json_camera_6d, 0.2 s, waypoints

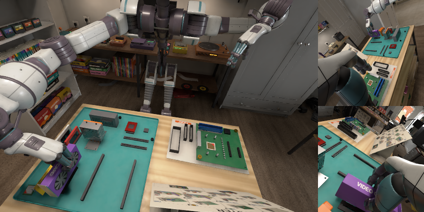R -365 212 549, -7 74 67, 99 15 -7, 24, tips 21 36 153, 34 80 155, 9 81 154. L 401 -233 754, -7 74 67, 75 -40 52, 119, tips 21 12 152, 34 -127 155, 9 -129 155. Base. Camera 694, 7 -74 -67
{"right": {"position": [-0.365, 0.212, 0.549], "rotation": [0.155, -0.655, 0.739, 0.986, 0.154, -0.071], "gripper": 0.024, "thumb": [0.021, 0.036, 0.153], "index": [0.034, 0.080, 0.155], "middle": [0.009, 0.081, 0.154]}, "left": {"position": [0.401, -0.233, 0.754], "rotation": [-0.658, -0.539, 0.526, 0.750, -0.405, 0.523], "gripper": 0.119, "thumb": [0.021, 0.012, 0.152], "index": [0.034, -0.127, 0.155], "middle": [0.009, -0.129, 0.155]}, "base": [0.000, 0.000, 0.000]}

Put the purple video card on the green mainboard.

{"right": {"position": [-0.314, 0.193, 0.546], "rotation": [0.154, -0.656, 0.739, 0.986, 0.152, -0.071], "gripper": 0.010, "thumb": [0.023, 0.058, 0.146], "index": [0.032, 0.070, 0.152], "middle": [0.009, 0.072, 0.150]}, "left": {"position": [0.401, -0.234, 0.754], "rotation": [-0.657, -0.539, 0.527, 0.751, -0.403, 0.524], "gripper": 0.119, "thumb": [0.022, 0.012, 0.153], "index": [0.034, -0.128, 0.155], "middle": [0.009, -0.129, 0.155]}, "base": [0.000, 0.000, 0.000]}
